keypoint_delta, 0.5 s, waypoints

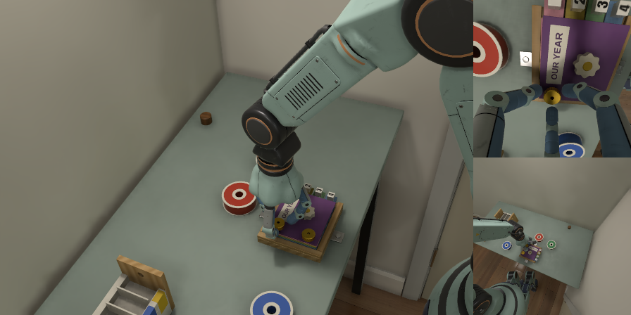R 15 764 598, 0 100 0, 63 -1 -77, 32, tips 0 -24 147, 21 12 146, -21 12 146. Base. Camera 816, -6 70 71, 100 8 0

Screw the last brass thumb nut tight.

R500499501518500484480500516t500509500i494497500m506497500
